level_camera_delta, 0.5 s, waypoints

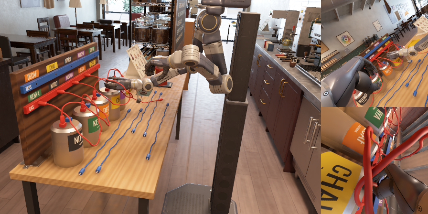R -294 504 1569, -92 3 39, -39 -17 -90, 10, tips 10 35 123, 20 59 126, 7 62 128, -13 57 123, -27 53 109. L -9 335 1213, -32 88 36, 71 47 -53, 27, tips 15 -26 124, 21 -67 125, 4 -68 125, -12 -68 122, -27 -70 109. Base. Camera 734, 2 37 93, 100 -4 0

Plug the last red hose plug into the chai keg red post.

R503512503500501498490t512546471i499471486m498479490r502489496l500500500 L497500501500500500501t500500500i500500500m500501500r500499500l500500500 B500500500
